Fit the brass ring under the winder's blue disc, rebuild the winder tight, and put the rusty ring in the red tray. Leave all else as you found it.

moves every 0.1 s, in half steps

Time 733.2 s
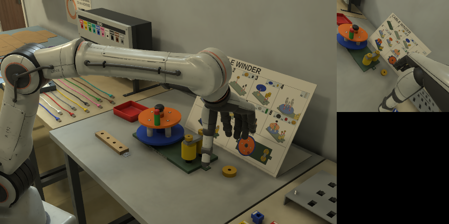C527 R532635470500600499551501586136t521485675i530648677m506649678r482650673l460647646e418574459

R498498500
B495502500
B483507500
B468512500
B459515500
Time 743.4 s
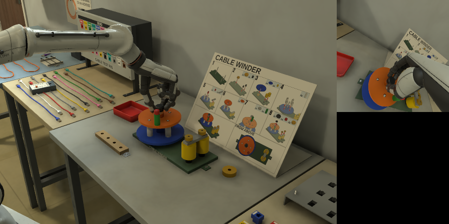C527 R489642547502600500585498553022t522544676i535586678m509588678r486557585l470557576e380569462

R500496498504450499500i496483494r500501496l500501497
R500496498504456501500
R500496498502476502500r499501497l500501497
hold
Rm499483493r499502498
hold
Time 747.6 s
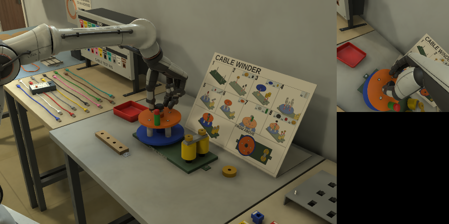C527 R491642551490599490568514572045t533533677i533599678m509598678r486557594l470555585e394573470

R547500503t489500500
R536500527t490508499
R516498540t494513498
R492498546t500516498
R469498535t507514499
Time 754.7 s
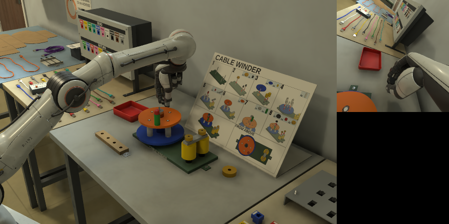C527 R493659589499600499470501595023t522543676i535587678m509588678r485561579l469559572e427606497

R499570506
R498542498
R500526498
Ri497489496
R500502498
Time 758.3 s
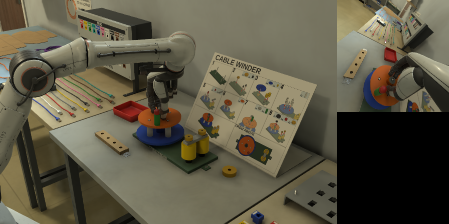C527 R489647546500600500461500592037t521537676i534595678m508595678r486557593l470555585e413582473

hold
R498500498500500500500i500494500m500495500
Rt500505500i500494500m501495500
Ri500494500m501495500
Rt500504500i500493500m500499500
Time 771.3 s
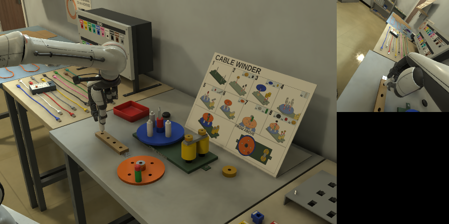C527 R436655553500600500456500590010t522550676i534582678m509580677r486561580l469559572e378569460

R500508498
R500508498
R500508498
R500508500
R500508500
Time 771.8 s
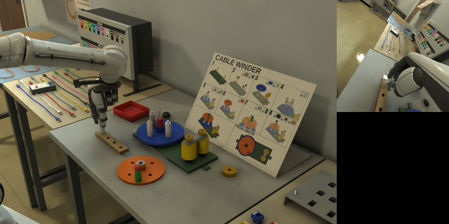C527 R436658553500600500456500590010t521549676i534582678m509580677r486561580l469559572e379569461

R500508498
R500506498
hold
R500498498
hold
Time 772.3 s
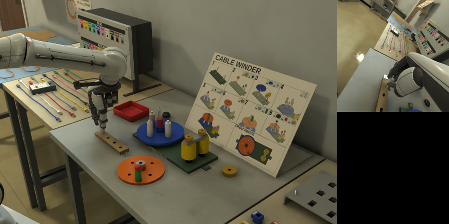C527 R436659553500600500456500590010t521549676i534582678m509580677r486561580l469559572e379569461

R500500500
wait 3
Rt500506498i499496498m500498499
Rt500501500i500499500m500499500
Rt500499500i500501500m500501500
Rt500498500i500502500m500502500
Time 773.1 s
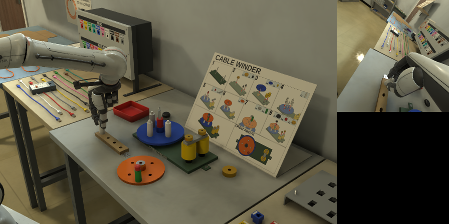C527 R436659553500600500456500590012t521548676i534583678m509581677r486561580l469559572e379569461

Rt500498500i500502500m500503500
R500494498t500498500i500503500m500503500
R500472498t500493500i500508500m500509500r500499502l501498503
R500448500i500509500m500509500r500495505l501497504
R504422499500504500500m500508500r500497508l501497508
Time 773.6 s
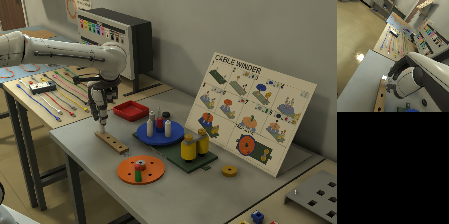C527 R436654553500600500456500590027t521542676i534590678m509589677r486559582l469558575e378568460

R514410498500510500500i500503500r500499505l501498507
R542422500500528500500r500500504l500499504
R571446502498548500500r500500503l500500502
R589472503498562502500l500500503
R600488504500568500500r500500503
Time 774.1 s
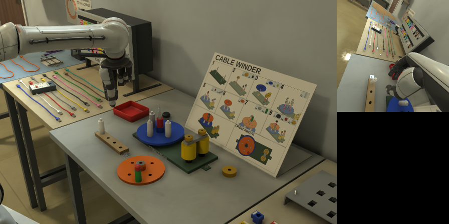C527 R450636554499600499488501599032t521540676i534593678m509593677r486557590l469556582e377568459

R604496503502570498500r500500503
R601498502501570496500r500500503l501500502
R595504503499566496500l501500501
R587514504499560496500
R563546503501544496500r500500501
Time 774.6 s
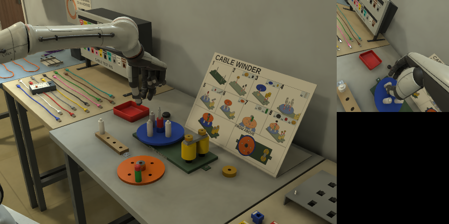C527 R477637555498600499549502587032t521540676i534593678m509593677r486557593l470555585e383569462

R535572501501524496500
R512574498499510496500
R502560500
R498540500
R498526498
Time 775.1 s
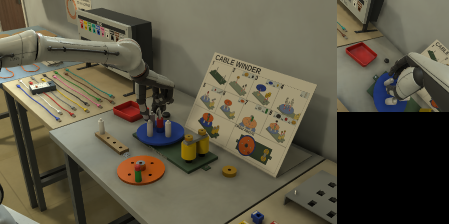C527 R482653555499600500558501581032t521540676i534593678m509593677r486557594l470555585e385570464

hold
hold
R499506496t500502500i500497500m500498500
Rt500504500i500495500m500496500
R501504496t500504500i500495500
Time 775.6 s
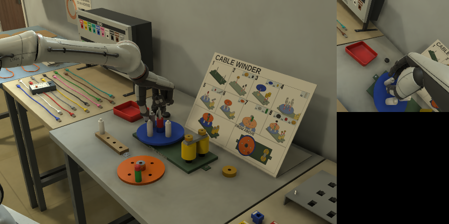C527 R482654555500600499558500581026t521543676i534590678m509590677r486557593l470555585e385570464

Rt500504500i500495500m500496500
Rt500503500i500495500m500496500
Rt500503500i500495500
Rt500503500i500495500m500496500
Rt500504500i500495500m500496500
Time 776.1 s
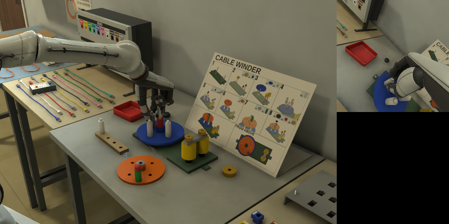C527 R482654555500600499558500581016t521547676i534583678m509585677r486557593l470555585e385570464

Rt500504500i500494500
Rt500499500i500500499m500496500
Ri499500499m500496500
hold
Rt500503499i499499500m500501500
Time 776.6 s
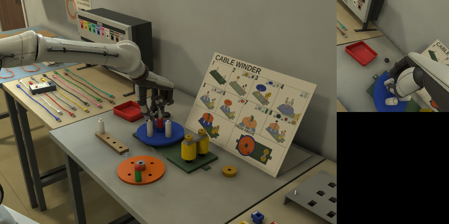C527 R482654555500600499558500581014t521546677i534582678m509580678r486557593l470555585e385570464

Rt501508498i500496499m500500499r500500499l500500498
R499502496t501512497i499495498m500498498r500500496l501500496
R499498496t501512497i499494498m500496498
R499490496m500496498r500500496l501501496
R500478498t501506499i499495499m500497499r500500496l501501496
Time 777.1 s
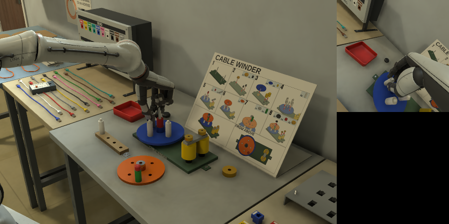C527 R482653555500600500558500581011t521550676i534582678m509581677r486557589l470556580e385570464

R493460495r500500496
R482450490r499501496l500501497
R458456478m500498499r499501496l500501497
R434476463
R416500451t501507498r500501496l500501497
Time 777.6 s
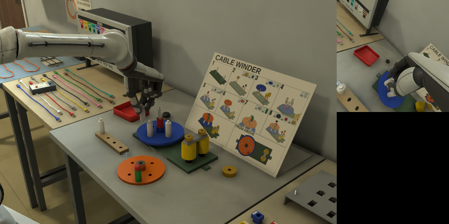C527 R474644550500600500558500581011t521549676i534581678m509581677r486558583l470558575e376568458

R410518448t502508498i499495498m500497499
R410528450t502510497i499494498m500496499r500502498l500501498
R419532453r500502498
R436528463l500501499
R458518476r499502499
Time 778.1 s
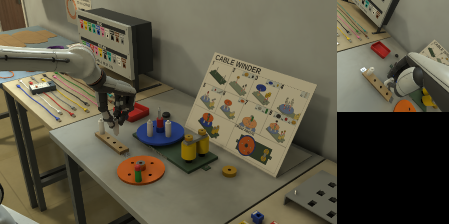C527 R450651537501600501559499581010t521549676i534581678m509580678r486560580l469559572e356569443

R478508487i498493498
hold
R500500500t501508498i499494498m500497498
Rt501506498i499495498
Rm500498499
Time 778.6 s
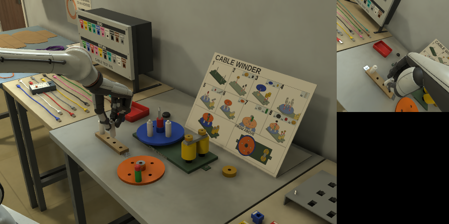C527 R449651536500600500558500581011t521549676i534581678m509580677r485561579l469560572e355570441

hold
R500502500
R500504500
R502508500
R502508500
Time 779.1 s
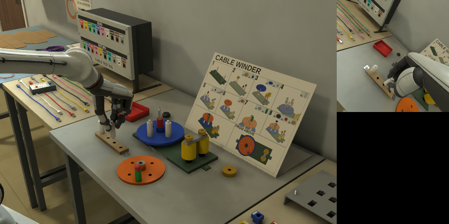C527 R449653536500600500558500581011t521549676i534581678m509581677r485561579l469560572e355570441

R502508500
R502508502
R502508502
R500508500
R500508500
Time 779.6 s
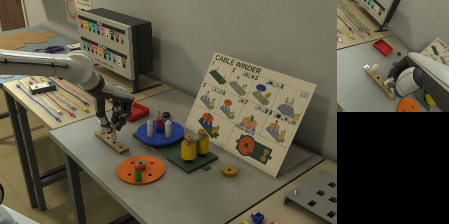C527 R449655536500600500558500581011t521549676i534581678m509581677r485561579l469560572e356569442

R500510500
R500510500
R500508498
R500508498
R500508500
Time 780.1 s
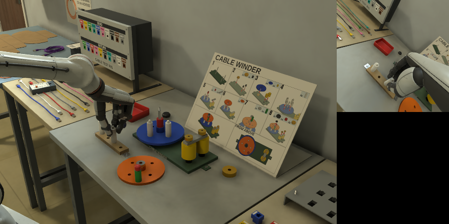C527 R449658536500600500558500581011t521549676i534581678m509581677r485561579l469560572e356569442

R500510500
R500510498
R500508498
R500498500t502508498i499495498
hold
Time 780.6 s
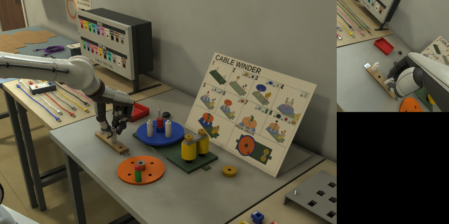C527 R449659536500600500558500581011t521549676i534581678m509580677r485561579l469560572e357569443

hold
R500500498
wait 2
Rt502506499
R500500500
R500502500
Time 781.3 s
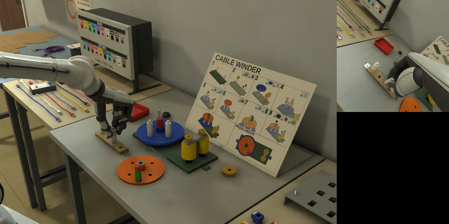C527 R449659536500600500558500581011t522549676i534581678m509580677r485561579l469560572e357569443

R500504500
hold
R500498500t502509498i499494499m500497499
hold
R500500498i499494498
hold
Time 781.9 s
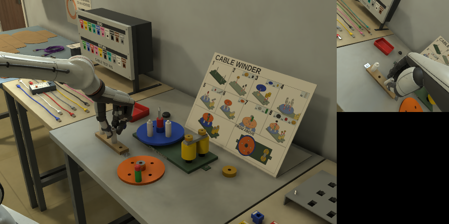C527 R449659537500600500558500581011t522549677i534581678m509580677r485561579l469560572e357569443

hold
R500500500
Rt501505499i499496499m500498499
Rt500501500i500499500m500499500
R500500500500498500500t500499500i500501500m500501500
Rt500499500i500502500m500502500
R500500498500502500500t500498500i500502500m500503500
Rt500498500i500503500m500503500
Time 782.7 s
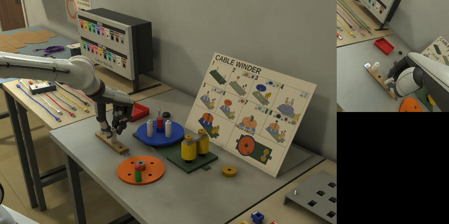C527 R449659536500600500558500581015t521547677i534583678m509582677r485561579l469560572e357569443

R500490500t500494500i500508500m500508500r500499502l500499502
R500466500t500493500i499509500m500510500r500500505l500500505
R502436502500498500500t500495500r500498505l501498505
R509410505500496500500r500497509l502497508
R522404515500492500500r500499506l501497506
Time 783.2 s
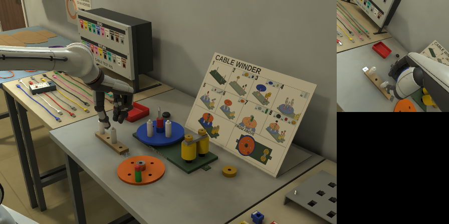C527 R450646537500600500557500582031t521540677i534593678m509593677r486559586l469557578e355569442

R547418534503482504500r500501505l500500504
R572444550501474506500r500500503l500500503
R585464560501470506500l501500502
R591472558503468506500r500499502
R594474539505468505500r500499502l501499501
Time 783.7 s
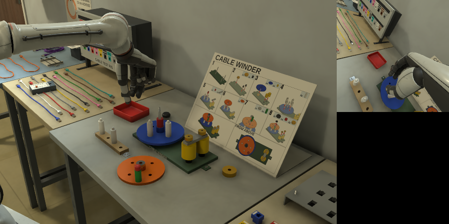C527 R468631550496600500536502593032t521540677i534593678m509593677r486558592l470556584e378568459

R595478515505468505500
R587488484505470505500
R572510463505476503500
R546548469502484502500
R520584483
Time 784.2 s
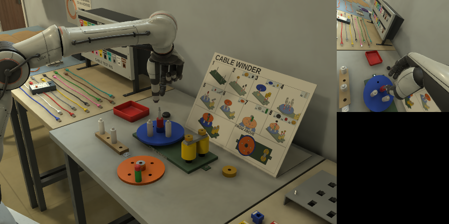C527 R489632547492600501512500599032t521540677i534593678m509593678r486557594l470555585e401575468

R505606493500498500500
R502604498
R500588500
R498568498
R498542498
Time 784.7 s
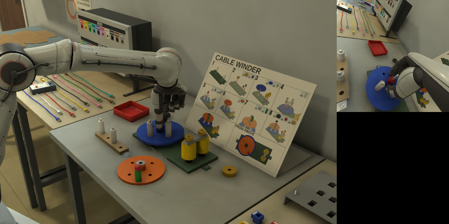C527 R490656546491600501511500599032t521540677i534593678m509593678r486557594l470555585e404576469

R498524498
R498508498
hold
hold
hold
Rt500504500i500496500m500497501
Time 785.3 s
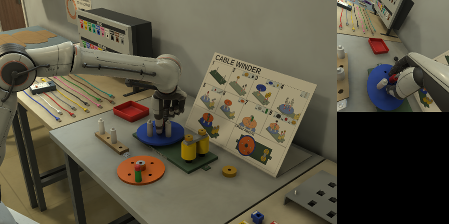C527 R489661546492600501511500599032t521540677i534593678m509593678r486557594l470555585e404577469

Rt500506500i500495500m500496501
Ri500495500m500495500
Rt500505500i500494500m500494500
Rt500500499i500499500m500494500
Rt500506498i500497499m500498499
Rt501517495i499493497m499494496r500500497l500501497
